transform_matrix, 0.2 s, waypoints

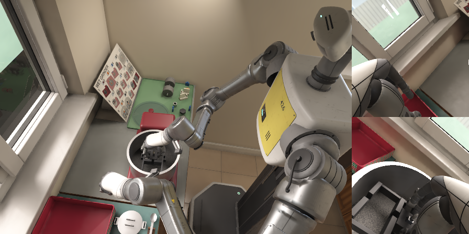R 526 6 185, 1 -1 -100, 100 5 1, 26, tips 15 29 134, 26 71 135, 7 72 135, -11 47 60. L 632 223 271, 17 -6 -98, -93 34 -18, 14, tips 15 -29 134, 16 -72 136, 7 -47 80, -11 -43 71. Base. Camera 433 550 1101, 2 -65 -76, -99 -12 8
right matrix: -0.054 0.999 0.008 0.526 0.998 0.054 -0.009 0.006 -0.010 0.007 -1.000 0.185; gripper: 0.026; thumb: 0.015 0.029 0.134; index: 0.026 0.071 0.135; middle: 0.007 0.072 0.135; ring: -0.011 0.047 0.060
left matrix: -0.341 -0.925 0.167 0.632 -0.940 0.335 -0.063 0.223 0.002 -0.178 -0.984 0.271; gripper: 0.014; thumb: 0.015 -0.029 0.134; index: 0.016 -0.072 0.136; middle: 0.007 -0.047 0.080; ring: -0.011 -0.043 0.071
base: 0.000 0.000 0.000

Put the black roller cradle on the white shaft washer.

right matrix: -0.055 0.998 0.009 0.526 0.998 0.055 -0.007 0.006 -0.008 0.008 -1.000 0.170; gripper: 0.011; thumb: 0.017 0.055 0.125; index: 0.024 0.058 0.131; middle: 0.007 0.059 0.130
left matrix: -0.341 -0.925 0.166 0.632 -0.940 0.335 -0.062 0.223 0.002 -0.178 -0.984 0.272; index: 0.016 -0.071 0.135
